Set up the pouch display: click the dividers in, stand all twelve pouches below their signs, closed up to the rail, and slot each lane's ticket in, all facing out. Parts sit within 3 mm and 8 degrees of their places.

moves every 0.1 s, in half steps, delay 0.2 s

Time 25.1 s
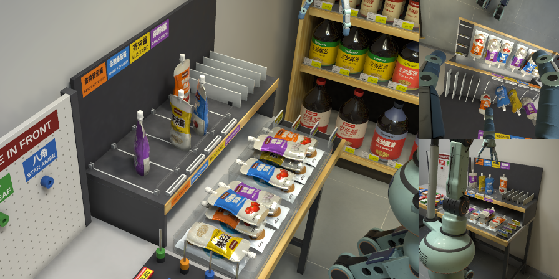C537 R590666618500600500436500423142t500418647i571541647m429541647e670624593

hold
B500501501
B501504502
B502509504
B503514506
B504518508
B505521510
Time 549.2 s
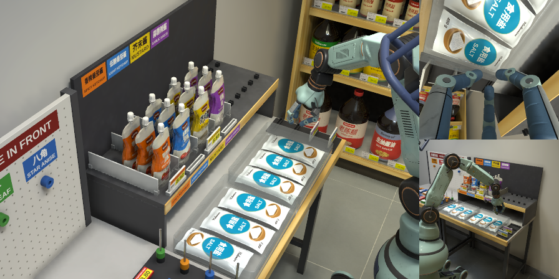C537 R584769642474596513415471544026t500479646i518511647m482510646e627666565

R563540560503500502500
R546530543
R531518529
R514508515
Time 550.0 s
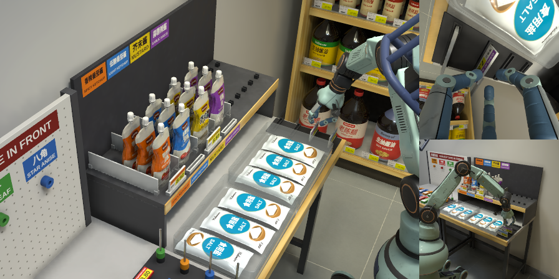C537 R603782662473595514416469544026t500479646i518511647m482510646e630674582

R493510503499500502500
R488522503
R490532503
R494532501i499499499
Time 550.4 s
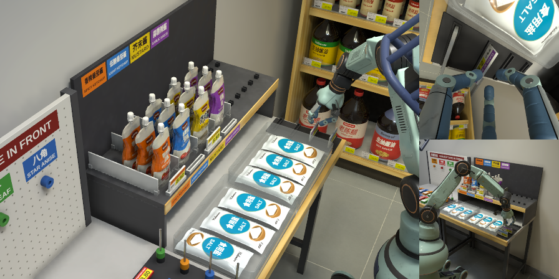C537 R603782662472595514416469544026t500479646i518511647m482510646e630675583

R497528500t500504498i494496497m505497498
R500522500t500505500i496497500m503498500
R503514500m503498501
R504506498i498499501m502499501
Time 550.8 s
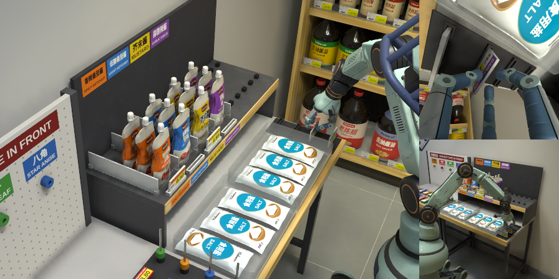C537 R601789663472595514416469544023t500480646i517509646m483510646e629678586

Rt500504500i496498500m503498500
R501500498t500504500i496498500m504498500
R503500500t500505500i496498500m504498500
Rt500499500i496497500m504498500
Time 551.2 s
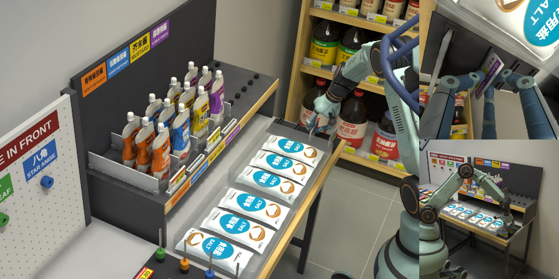C537 R602791663472595514416469544014t500485646i513507646m487508646e629678587

Rt500499500i495497500m504497500
Ri495497500m505497500
Ri494497499m505497500
Ri497498499
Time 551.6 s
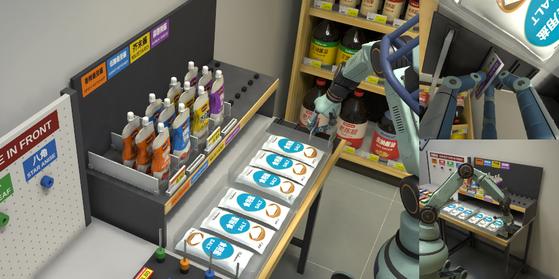C537 R602791663472595514416469544008t500485647i509506647m490506647e629678587

Rt500507497i491494494m508495495
Rt500513493i484490488m515491488
Rt500517491i479488484m520489484
Rm519489485
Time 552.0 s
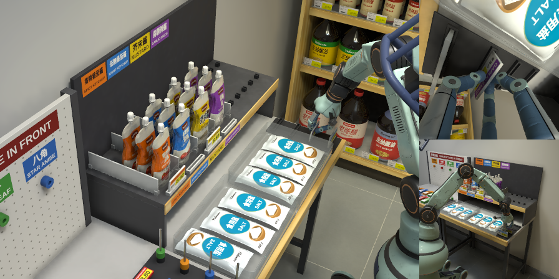C537 R602791663472595514416469544004t500485647i506504647m493504648e629678587

Rt500516492
hold
hold
R500482500
R501462498
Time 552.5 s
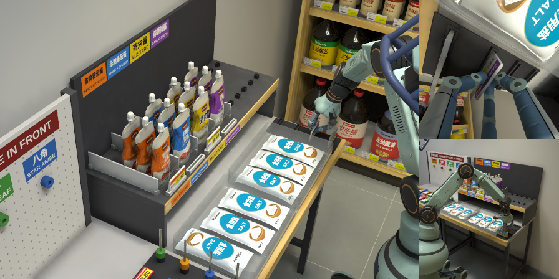C537 R602791662472595514416469544001t500487646i505503646m494503646e629678587

R501440498
R500424497
R493414493
R481412482
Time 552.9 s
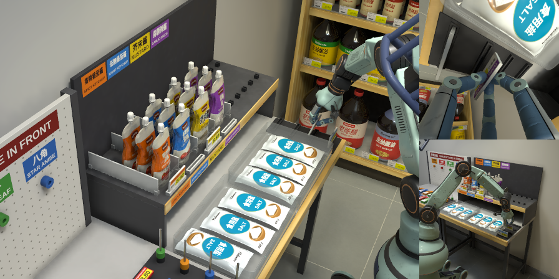C537 R602781662472595514416469544001t500487646i505503646m494503646e630675583

R454420462
R428430443
R413438430
R407444428
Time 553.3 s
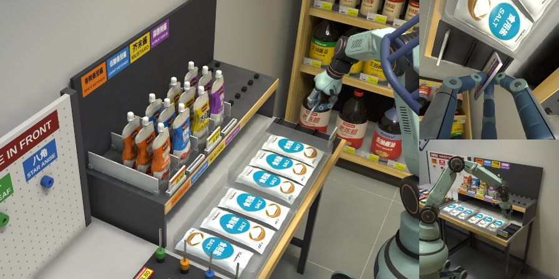C537 R595763656472595514416469544001t500487646i505503646m494503646e630668573

R404450428498500499500
R402454431
R394460431498500496500
R392468437496500495500
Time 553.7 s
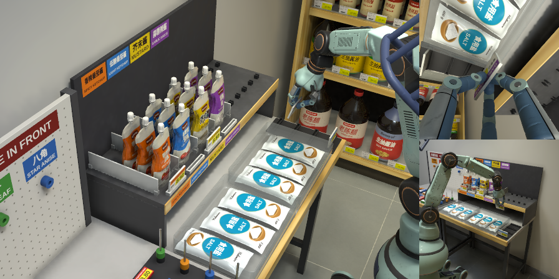C537 R576751640473595514416470544001t500487646i505503646m494503646e628663560

R387476441495498494500
R385480444493498493500
R387486445494500491500
R393490450494500491500
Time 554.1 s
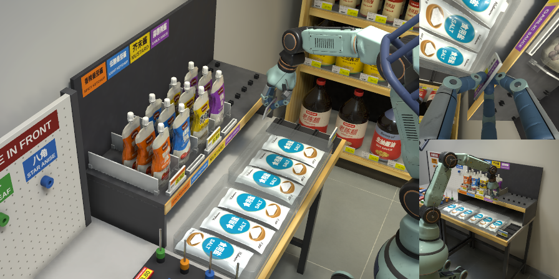C537 R552745626478597512414475545001t500487646i505503646m494503646e624664556

R409494459
R426498469497500498500
R446502479
R462506485
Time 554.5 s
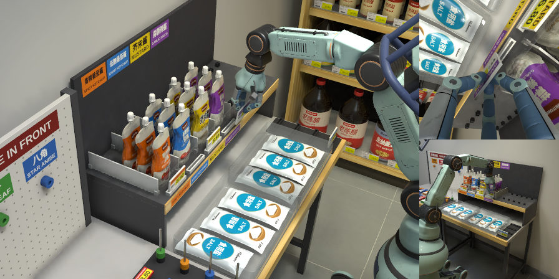C537 R531743616484598509413482545001t500487646i505503646m494503646e612671560

R480504493
hold
hold
hold
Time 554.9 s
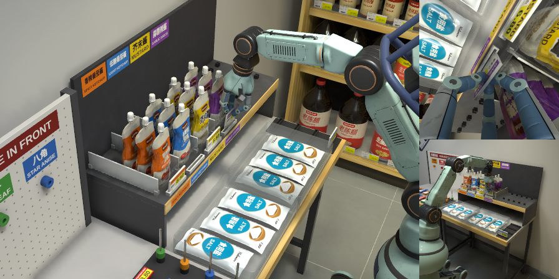C537 R524743613485598508413483546001t500487646i505503646m494503646e606675561

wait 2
R500500500497500500500
R498504503492500501500
R494508505486498502500
R495510504483498503500
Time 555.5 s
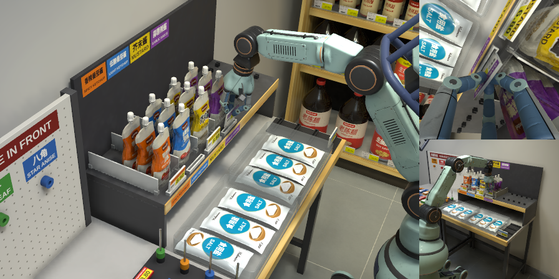C537 R524743613484598507413483546001t500487646i505503646m494503646e606675561

R499510504488500503500
R502510504492500504500
R500510503
R502512501497500500500
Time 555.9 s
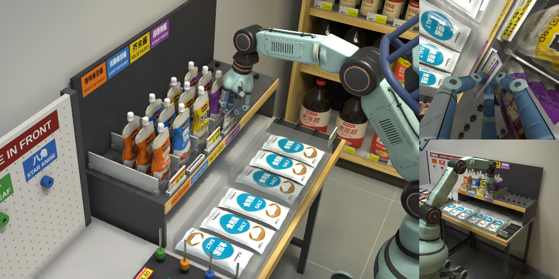C537 R523745614483598497413486547001t500487646i505503646m494503646e604678565

R502510501501500498500
R502504504505500496500
R500502500509500494500
R500502497515500493500
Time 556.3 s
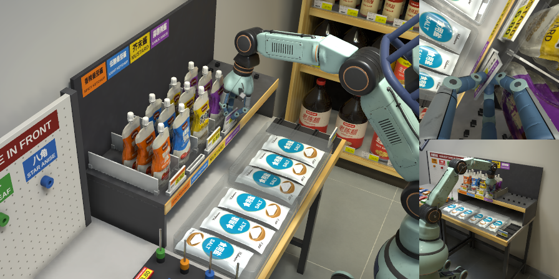C537 R524748614482598496413486547001t500487646i505503646m494503646e604678566

R496504495516500492500
R496506495516500492500
R496508495513500492500
R498508496511500495500
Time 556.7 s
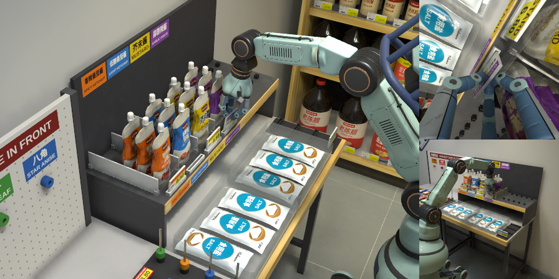C537 R524748614487599505412486546001t500487646i505503646m494503646e603677563

R500508497
R500506500501500498500
R499504502
hold
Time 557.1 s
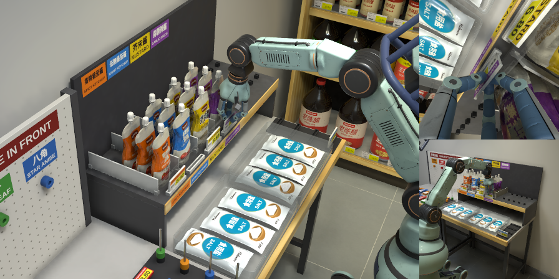C537 R523750613490599512412486545001t500487646i505503646m494503646e603677561

hold
hold
Rt500513493i484491489m515492489
R503498500t500505498i494496497m506497497
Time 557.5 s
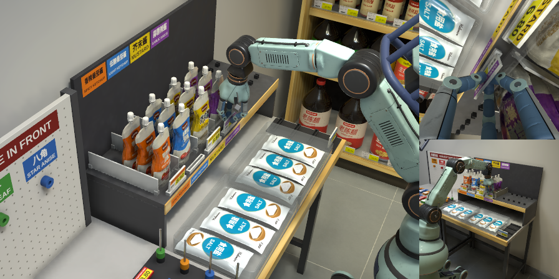C537 R523750613491599512412486545001t500487646i505503646m494503646e602678561

Rt500499500i501500500m499500500
R500492500t500497500i503501500m498501500
R500474500t500495499i504502499m496502499
R509464501500500503500t500499500i504502500
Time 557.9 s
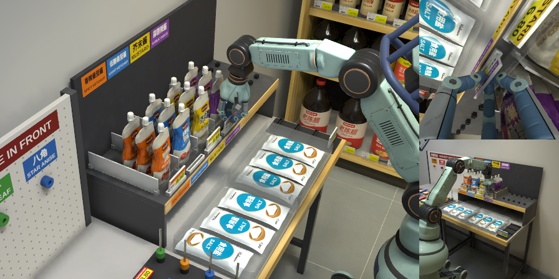C537 R523750613491599512412486545004t500485647i506504647m493504646e603677561

R540486516501500506500t500495500i508505500m492505500
R575516532501500508500i509505500m491505501
R600536540500500507500t500497500i507503500
R616550544499500504500i502496499m494503502
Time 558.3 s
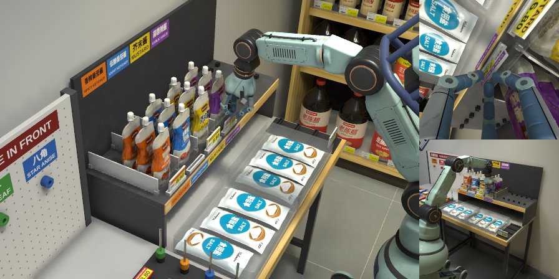C537 R528746615487598513412483544018t500481647i514512647m488507645e606674560

R627566550500500500500i495482498
R629574551499500494500i482464497m499501500
R638576548499498492500i462446497
R648576540501494488500i437431498
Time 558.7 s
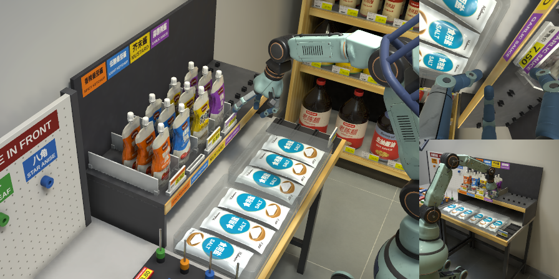C537 R548751626477596514415473546068t500479647i558561642m482510647e619666558

R630558545505492494500i461460491
R612548544504494495500i495496499
R614546547503498500500i507509505
R616544547502500501500
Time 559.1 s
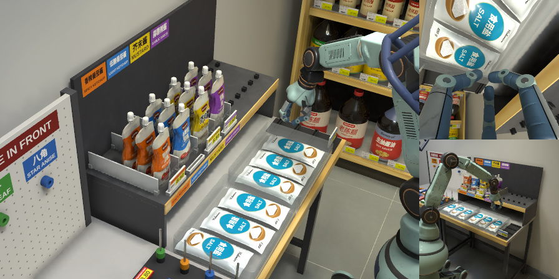C537 R576765636477597513415474545018t500479647i509500641m482511646e626664560

R616546547502500501500
R610544545502500501500i502502501
R601540541500500503500
R589534534502500504500
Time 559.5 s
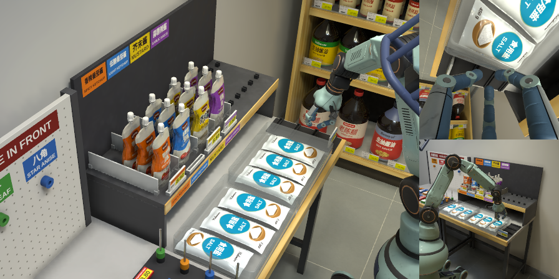C537 R601775646475596513415472544025t500479646i517509646m482511646e630666567

R567528526
R543518516
R519508508
hold
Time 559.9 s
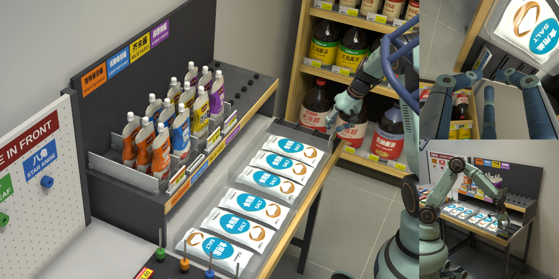C537 R617781653472595514416469544025t500479647i517510646m482511646e635669576

R500500500
hold
R500502500
R493510503
R488522503
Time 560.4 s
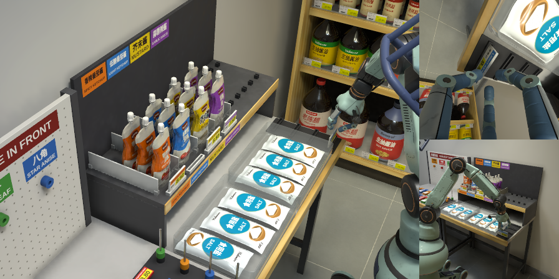C537 R619782654473595514415469544025t500479647i518510646m482511646e635669577

R490530503
R496532502
R499528502t500504498i495497498m505497498
R500524500t500505500i496498500m504498500
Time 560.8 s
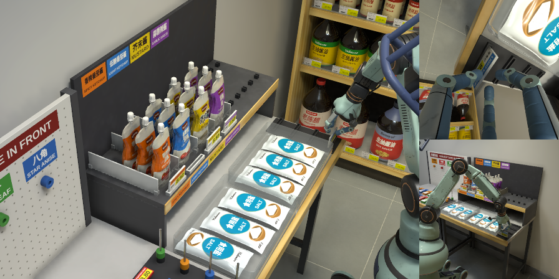C537 R617787655473595514415469544025t500479647i518510646m482511646e634671579

R501514498
Rt500503501i498499501m502499501
R504500498t500504501i497498501m503498501
R504500498t500505500i496498500m504498500
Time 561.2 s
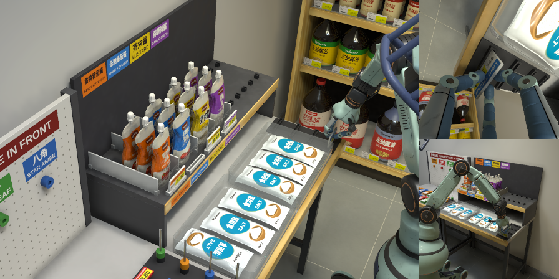C537 R617791655473595514415469544017t500484646i514508646m485509646e634673582

Rt500505500i495498500m504497500
Rt500501500i495497500m505497500
R500500500i495496500m505497500
Rt500500499i494496499m506496499
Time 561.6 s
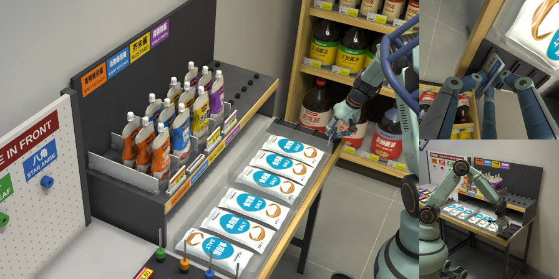C537 R618791654473595514415469544010t500488647i511507647m488507647e634673582

Ri494496499m506496499
R500502500t500507497i494496496m506496496
R500498500t500513494i487492490m512492491
R501482498t500518490i481488484m519489485
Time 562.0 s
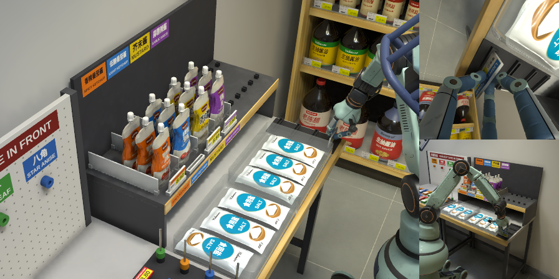C537 R618791654473595514415469544004t500486647i507505648m493505648e634673582

R503460500t500518491i480488485
R502434501
R500418497499500502500t500517491
R486412485
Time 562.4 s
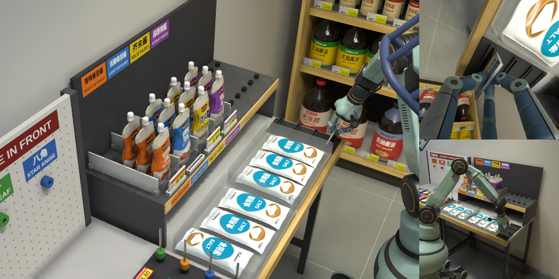C537 R618785654473595515415469544001t500488647i505504646m494504646e635671580

R468412472
R437428447
R413448425500500500500
R400458416
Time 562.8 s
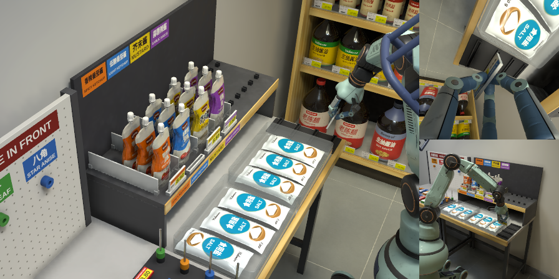C537 R614766650473595514416469544001t500488647i505504646m494504646e635665568

R399462415
R399464415
R399464415
R397464414
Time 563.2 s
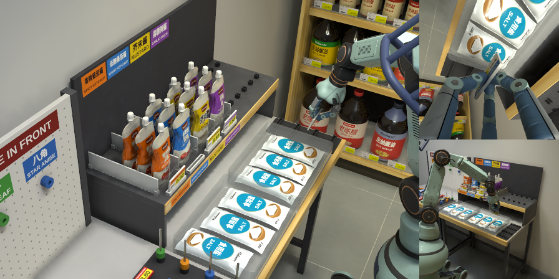C537 R593757631473595515416469544001t500488647i505504646m494504646e634659550

R396466415497500500500
R392472417
R388476419497498498500
R384478419495498496500
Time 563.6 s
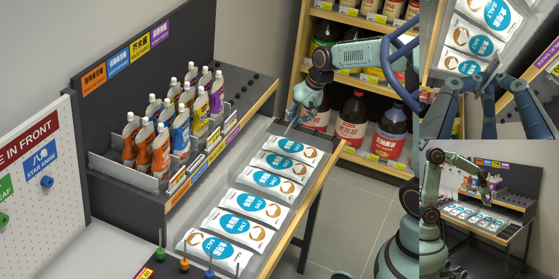C537 R571750612474595515416470545001t500488647i505504646m494504646e637657541

R382484420495500496500
R385488424495500496500
R383492426496498495500
R382494425496498495500
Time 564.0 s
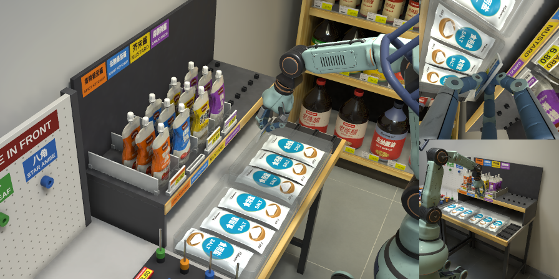C537 R547745595477596513415474545001t500488647i505504646m494504646e633658543

R382494425494500495500
R385494427494500495500
R392494434496498495500
R405496444
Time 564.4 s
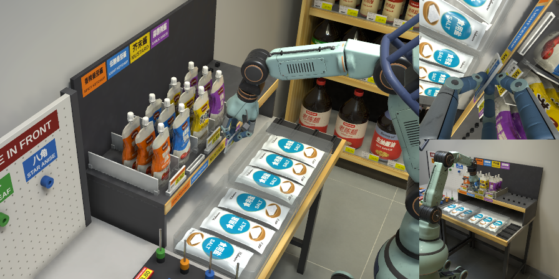C537 R522743578482598510414479546001t500488647i505504646m494504646e617664547

R423500457498500499500
R442504471
R458506482
R479504492
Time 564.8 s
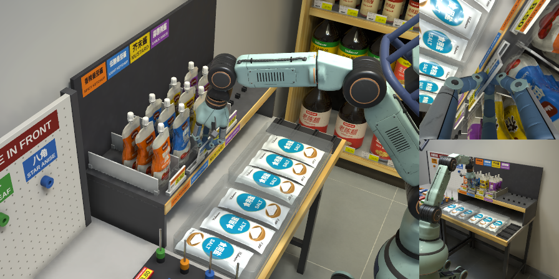C537 R503742567485598509413483546001t500488647i505504646m494504646e599675546

hold
hold
hold
R499500502497500500500
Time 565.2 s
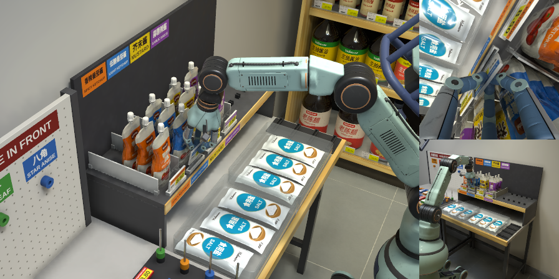C537 R499743565484598508413482546001t500488647i505504646m494504646e594679546

R498504503490498497500
R496508505481496496500
R495510506480498498500
R498510506487500501500
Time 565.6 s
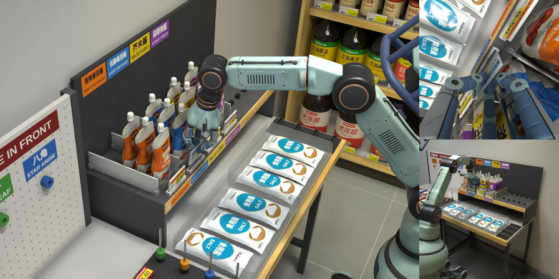C537 R499744565485599503412486546001t500488647i505504646m494504646e594679547

R502510504493500503500
R502510501496500502500
R502512501
R500508503503500500500
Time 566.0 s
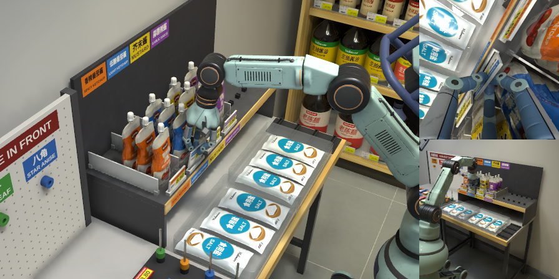C537 R499746566485599494412490546001t500488647i505504646m494504646e592682550

R502504504507500497500
R500502500512500494500
R498504496514500491500
R497506493514500491500
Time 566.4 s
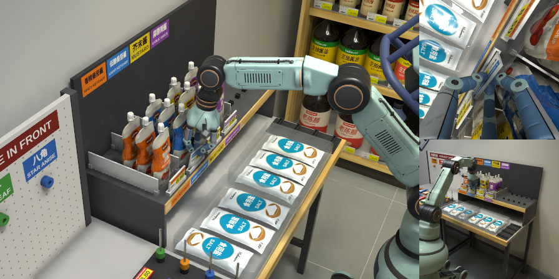C537 R499748567486599497412489546001t500488647i505504646m494504646e592682549

R497506493515500493500
R498506496514500495500
R498508496511500495500
R498508499
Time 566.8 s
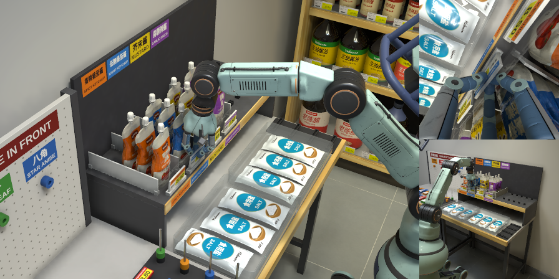C537 R499749566492599508411489545001t500488647i505504646m494504646e589684547

R500508500
hold
Ri482488486
hold
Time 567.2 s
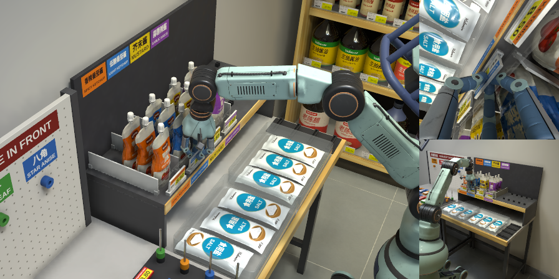C537 R499750565494599511411489545001t500489647i505504646m494504646e588685546

hold
R500500500t500512494i487491491m513492491
Rt500504499i496497498m504498498
R500498500t500499500i501501500m499501500
R502496501t500497500i503502500m497502500
R503484500t500495499i505503499m495503499
R505468496t500499499i503501500m498500500
R521458488t500493499i509504500m492504500
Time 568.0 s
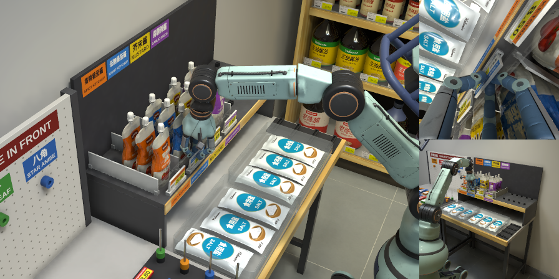C537 R499749566494599511411489545007t500486647i507506646m492506646e588685546

R541452478499500502500t500482500i519509501m483509501
R567448465500500503500t500473500i527514500m474515500
R584446455501500506500t500480500
R593446449501500508500i513507500m487507500
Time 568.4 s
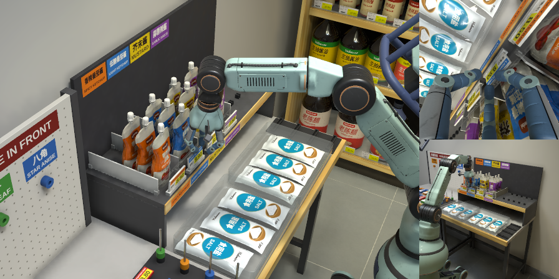C537 R505740562493599511411489545033t500473647i520512647m480512646e593679544

R593452453502500514500
R577470465505500521500
R556488477505500524500
R531498488503500520500
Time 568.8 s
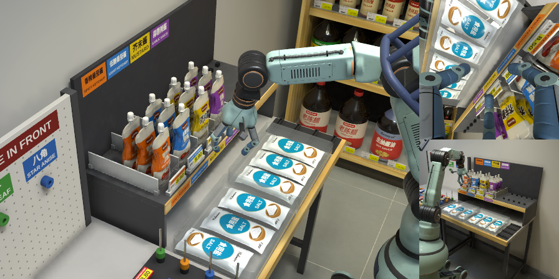C537 R525730553483598513413479544069t500457646i537521647m464521646e617663540

R515500493502500514500
R504500498501500508500
hold
R500500500
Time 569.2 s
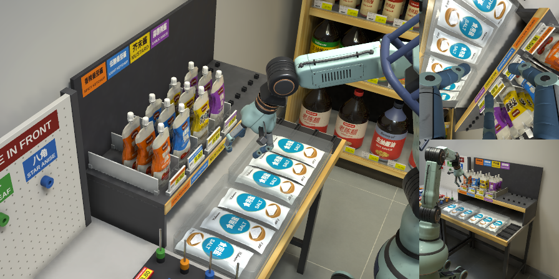C537 R531729550470594516417466544069t500457646i537522647m463521647e634658539

hold
R497498500500498497500t500506500i495497500m505497500
R484488498502494497500t500512500i489494500m510494500
R465476497504486498500t500512500i489494500m510494500
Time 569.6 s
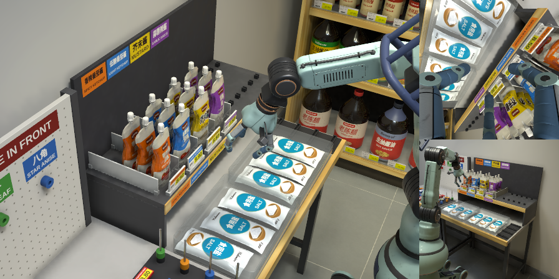C537 R530729550469594516417465543069t500457646i537522647m463521647e635657539

R440458494506476495500t500511500i489494500m510494500
R420444491507468490500t500504499i494497498m505497498
R407436489510462490500t500504500i496498500m503498500
R409434489509462491500t500505499i494496498m506497498
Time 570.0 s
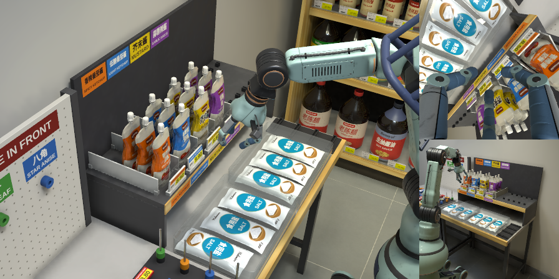C537 R521722549471594515410468531042t500472647i525515647m475515647e628659539

R417438489509464491500t500510497i487492495m513493496
R429450493507470493500t500502499i497498499m503499499
R447464494505478496500t500497501i504502502m497502502
R465476497504486498500
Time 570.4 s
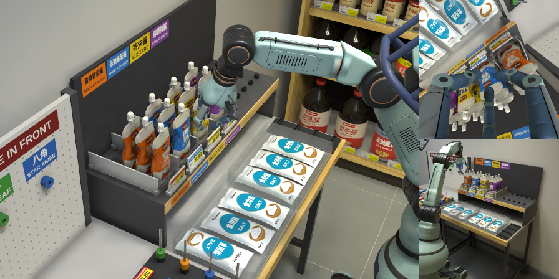C537 R503708546474596513404473504023t500479644i516509644m483510644e605669538

R484488498503492500500m496502502
Rt500499501
R500498500
hold
